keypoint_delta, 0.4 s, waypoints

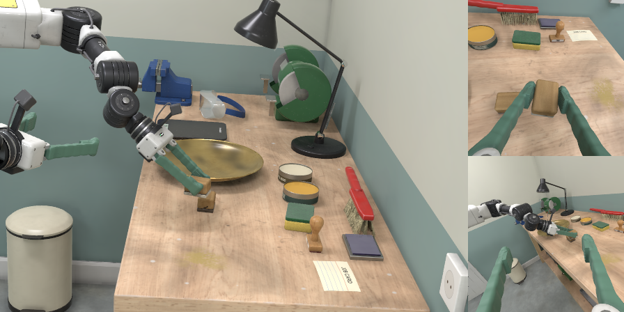R -283 471 1340, 37 13 92, 91 16 -39, 124. L -31 677 1655, 77 61 -21, -26 0 -96, 39. Camera 771, 3 34 94, 100 -8 0

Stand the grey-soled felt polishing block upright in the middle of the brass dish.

R500500500500500500500500500 L510483643515502538495502523
